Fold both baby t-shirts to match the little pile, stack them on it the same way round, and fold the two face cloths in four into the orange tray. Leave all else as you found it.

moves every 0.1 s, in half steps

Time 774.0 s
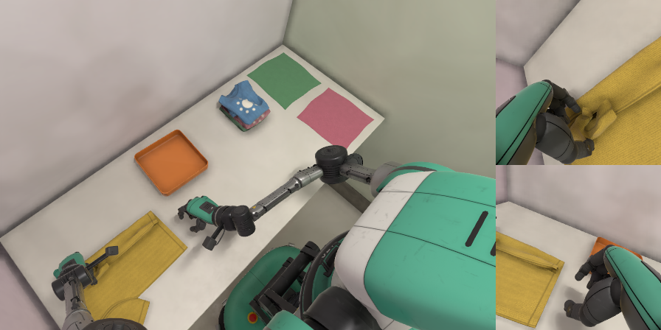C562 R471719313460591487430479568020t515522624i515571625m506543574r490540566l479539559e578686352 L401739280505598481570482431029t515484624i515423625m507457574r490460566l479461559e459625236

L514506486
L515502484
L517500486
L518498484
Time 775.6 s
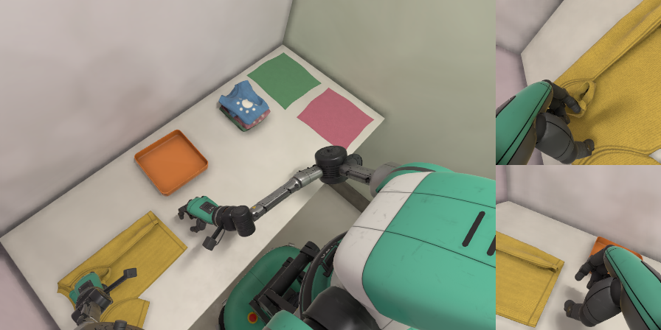C562 R471720313460591487430479569020t515522624i515571625m506543574r490540566l479539559e578687352 L414739266505598481570483431029t515484624i515423625m507457574r490460566l479461559e462614236

L517500483e503490494
L515498484e503490494
L517498483e503490494
L515498481e503490494
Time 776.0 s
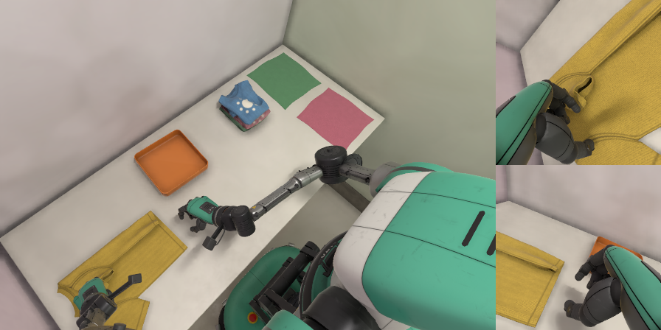C562 R471719313460591487430479569020t515522624i515571625m506543574r490540566l479539559e578687352 L418739263505598481570483431029t515484624i515423625m507457574r490460566l479461559e462612235

L513498484e501494493
L511500489e501496493
L508498491e501496496
Le501496499
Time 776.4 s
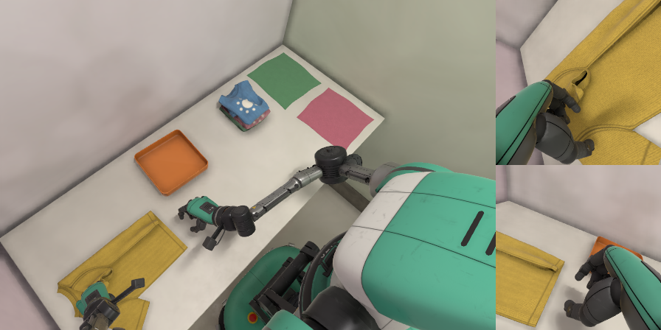C562 R471720313460591487430479569020t515522624i515571625m506543574r490540566l479539559e578687352 L420739261505598481570483431029t515484624i515423625m507457574r490460566l479461559e463611233

hold
L500500500
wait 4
L499498499
hold
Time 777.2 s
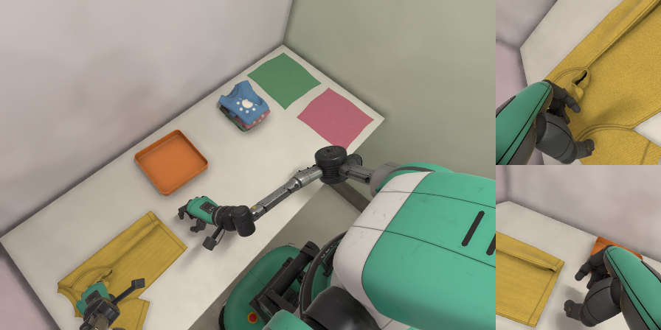C562 R471719313460591487430479569020t515522624i515571625m506543574r490540566l479539559e578687352 L420739261505598481570483431029t515484624i515423625m507457574r490460566l479461559e463611233

hold
hold
L501492501
L504482501503500500500
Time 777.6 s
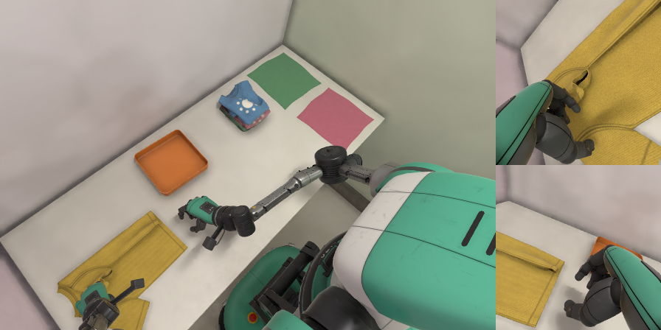C562 R471720313460591487430479569020t515522624i515571625m506543574r490540566l479539559e578687352 L420738261505598481570483431029t515484624i515423625m507457574r490460566l479461559e463611233

L506472503507498499500
L507468504508498497500
L509464506510498496500
L511462508513496496500
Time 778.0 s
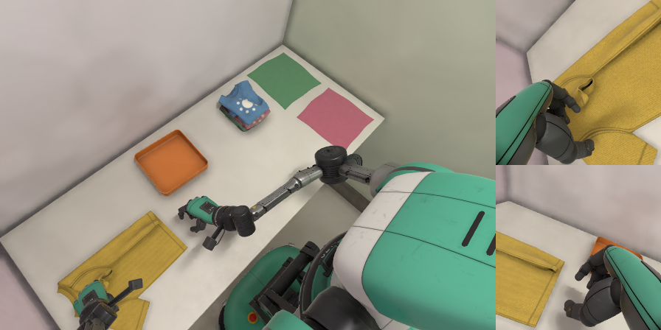C562 R471719313460591487430479569020t515522624i515571625m506543574r490540566l479539559e578687352 L421731262507599487571486431029t515484624i515423625m507457574r490460566l479461559e464606227

L514460511514492494500
L516462513514492494500
L516466515513492493500
L517472517511494494500
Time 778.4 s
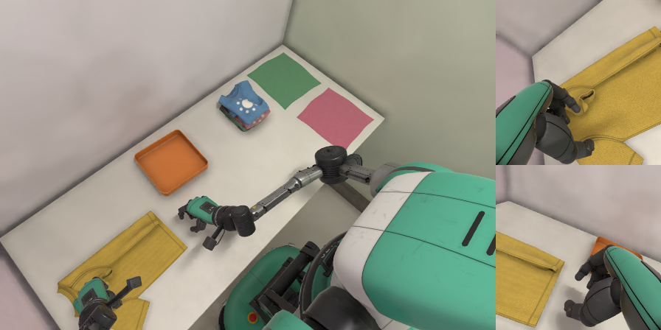C562 R471719313460591487430479569020t515522624i515571625m506543574r490540566l479539559e578687352 L424723265511599498574490434029t515484624i515423625m507457574r490460566l479461559e467602219

L514478514510494496500
L513484510
L507490504504498499500
L503494503
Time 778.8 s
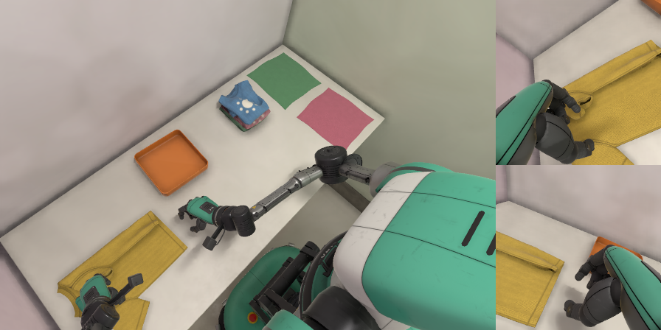C562 R471719313460591487430479569020t515522624i515571625m506543574r490540566l479539559e578687352 L426721267513599502576492435029t515484624i515423625m507457574r490460566l479461559e468600217

hold
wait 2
L499496496500498500500
L494490489
L488484480501498499500
